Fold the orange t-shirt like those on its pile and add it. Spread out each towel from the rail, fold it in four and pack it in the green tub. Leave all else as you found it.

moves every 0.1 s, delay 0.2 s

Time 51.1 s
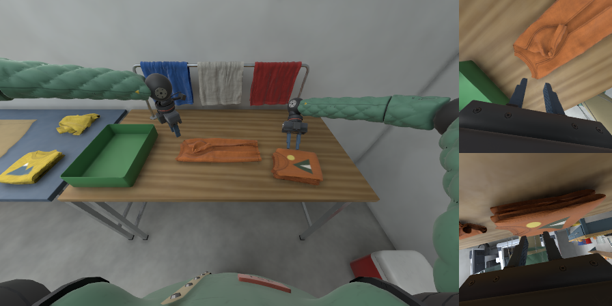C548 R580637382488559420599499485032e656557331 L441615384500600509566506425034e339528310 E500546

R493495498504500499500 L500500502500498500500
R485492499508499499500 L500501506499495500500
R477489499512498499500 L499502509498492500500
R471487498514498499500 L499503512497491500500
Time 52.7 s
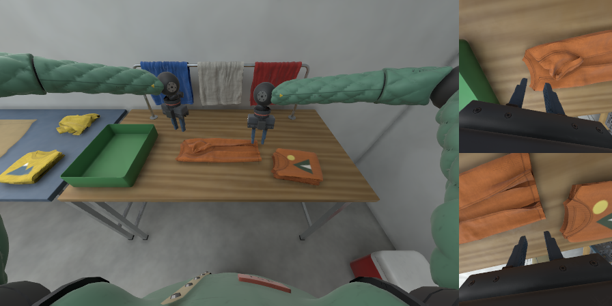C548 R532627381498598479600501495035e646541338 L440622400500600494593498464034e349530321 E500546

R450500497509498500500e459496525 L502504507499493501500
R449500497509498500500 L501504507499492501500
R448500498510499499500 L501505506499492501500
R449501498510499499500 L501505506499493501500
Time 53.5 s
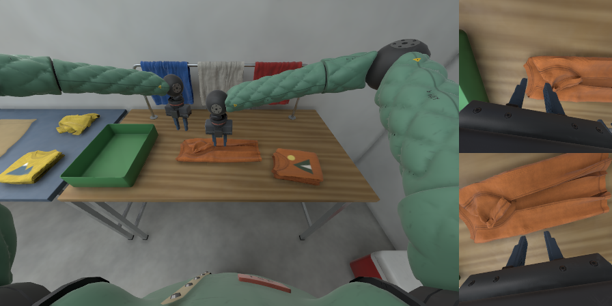C548 R489628379500600506600500499035e611536356 L441628406500599490599499485034e355532327 E500546

R457502498509499500500e453500511 L502506503498493501500
R460502498509498500500 L502506502499493501500
R465502499508499500500 L502507501499494501500
R468505499505499500500 L502508501499496501500
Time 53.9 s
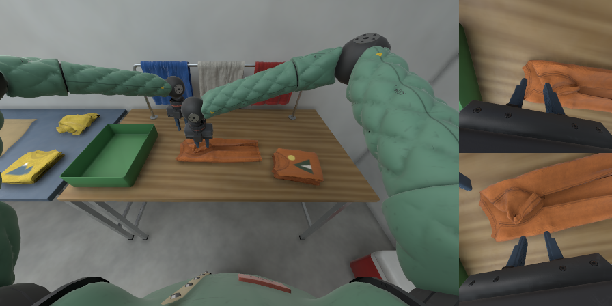C548 R469630378500598519600500501035e590534362 L441631408500599487600499497034e357534329 E500546

R472509499 L502510501500498500500
R473512499501500500500 L501512501e508508508
R475516499 L501513500e508509508
R477518500 L501513499
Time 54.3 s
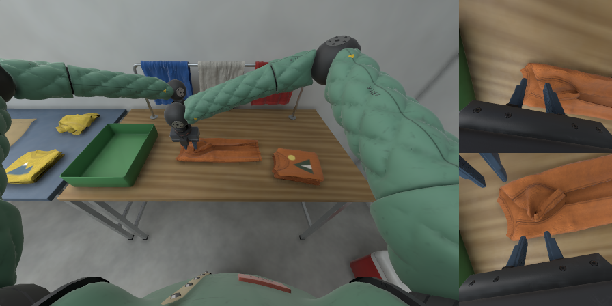C548 R455633378500597525600499502035e575535364 L442635409501599486600500502034e359536331 E500546

R481519500 L502513499
R485516500 L502511500
R490512499 L501508499
R494507499 L501505499
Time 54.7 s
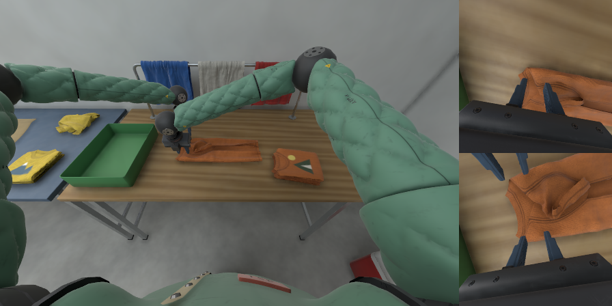C548 R445642378500597526600499502035e564541365 L442642410501599486600500502034e360538332 E500546

hold
R500500499 L501499499
hold
hold
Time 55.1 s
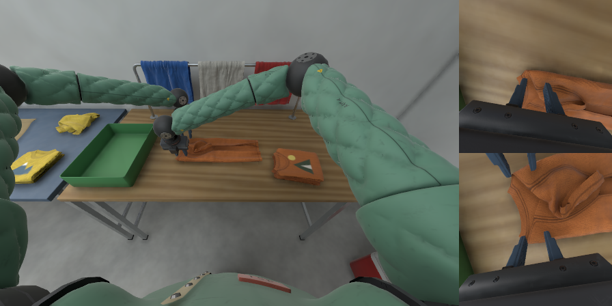C548 R443645378500597526600499502035e560545365 L442644410501599486600500502034e361540333 E500546

R501501499 L500501499
R501504499 L501505499
R500508498e493507500 L501508499
R500510498e493510501 L501510500
R500510498 L500510500
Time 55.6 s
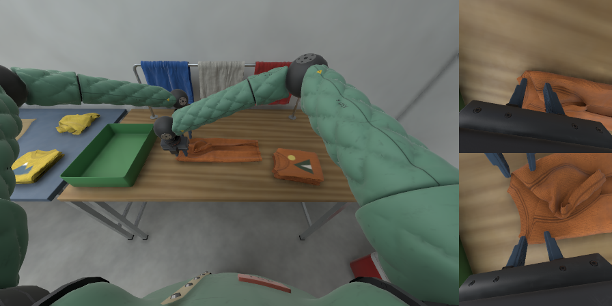C548 R443646378500597526600499502035e560546365 L442645410501599486600500502034e361541333 E500546

R501508498 L501507500
R501508498500500500497 L501508498
R501503499500500500496 L501503500
hold
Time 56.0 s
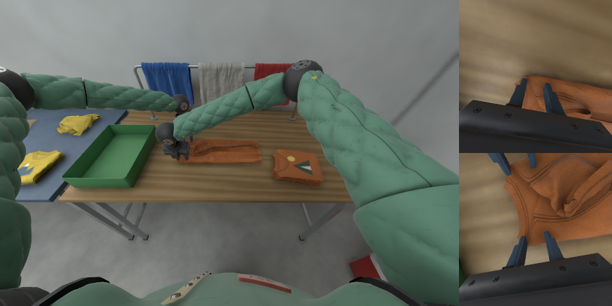C548 R442653377500597526600499502035e559550365 L442652410501599486600500502034e362544334 E500546

R501499499500500500503
hold
hold
R501499499
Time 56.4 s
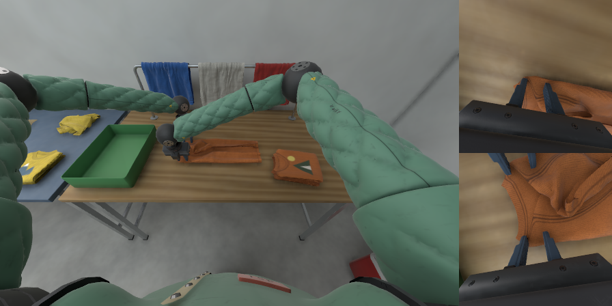C548 R442654377500597526600499502034e559550365 L442654410501599486600500502034e362545334 E500546

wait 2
R501499499 L501499499
R501500499 L501500499
R501501500 L501501498
L501501498
R501501499 L501501499
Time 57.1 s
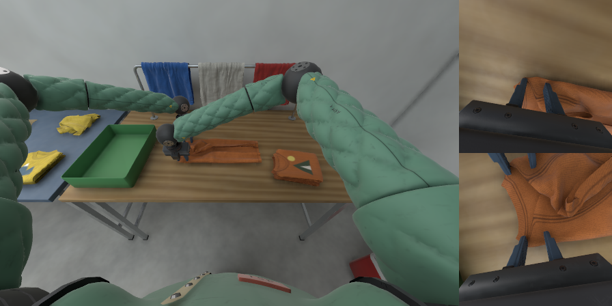C548 R442654378500597526600499502034e558550365 L442654410501599486600499502034e362545335 E500546

hold
L500501499
hold
R501501500
hold
L501501499
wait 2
L500501498
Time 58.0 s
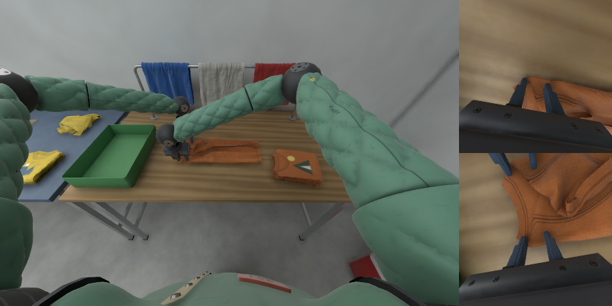C548 R442654378500597525600499502034e558551366 L442654411501599486600499502034e362545335 E500546

R501501499501500501493 L501501498500500501493
R503501499 L502501499
R505501500 L504502499
R505501500500500500493 L505501498500500500493
R505501499 L505501498500500500493
R505501499500500500493 L505501499500500500493
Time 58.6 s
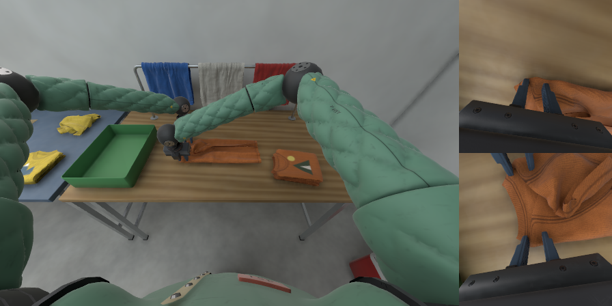C548 R443654378500596526600499502027e559551366 L443654411500599486600500502027e363545335 E500546

R505501499 L505501499500500500493
R505502499500500500494 L505502498500500500493
L504501498500500500495
R503501499500500500497 L503501499500500500496
